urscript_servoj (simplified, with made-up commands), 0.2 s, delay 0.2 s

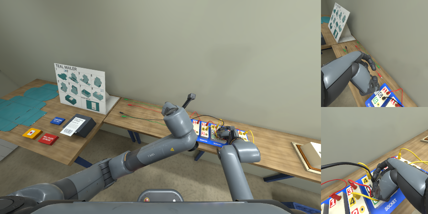R joints -31 12 -3 131 -6 -53 89, 445 -340 62, 59 40 -70, 42 -89 -15, 0, tips 15 35 108, 25 55 110, 6 45 63, -14 43 56. L joints 26 5 -59 117 -20 -103 129, 484 -89 206, 46 -56 -69, -64 -75 18, 7, tips 17 -30 107, 25 -63 109, 6 -43 75, -13 -41 67. Torso joints 718. Base. Head 0 48. Camera 129 0 621, 67 0 -74, 0 -100 0
right: servoj([-0.5453, 0.2020, -0.0510, 2.2831, -0.1118, -0.9229, 1.5608])
right: rq_move(255)
right: set_thumb([0.015, 0.035, 0.108])
right: set_index([0.025, 0.055, 0.110])
right: set_middle([0.006, 0.045, 0.063])
right: set_ring([-0.014, 0.043, 0.056])
left: servoj([0.4482, 0.0937, -1.0260, 2.0399, -0.3567, -1.7998, 2.2489])
left: rq_move(238)
left: set_thumb([0.017, -0.030, 0.107])
left: set_index([0.025, -0.063, 0.109])
left: set_middle([0.006, -0.043, 0.075])
left: set_ring([-0.013, -0.041, 0.067])
set_torso([0.718])
set_base([0.000, 0.000, 0.0000])
set_head([-0.0015, 0.8361])

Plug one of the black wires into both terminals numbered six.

right: servoj([-0.5442, 0.2033, -0.0498, 2.2886, -0.1094, -0.9305, 1.5599])
right: set_thumb([0.020, 0.054, 0.098])
right: set_index([0.024, 0.038, 0.098])
set_base([0.000, 0.000, 0.0003])
